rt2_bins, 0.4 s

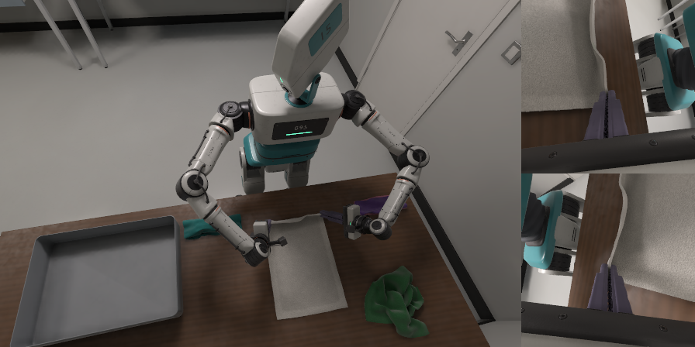R 372 -138 856, -61 35 -71, 76 0 -65, 3. L 370 110 855, -58 -44 -68, -76 -1 65, 2. Base. Camera 718 -305 1888, -49 15 -86, 19 98 6

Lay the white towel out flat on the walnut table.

0 147 128 113 129 167 129 255 147 128 113 128 167 128 255 128 128 128
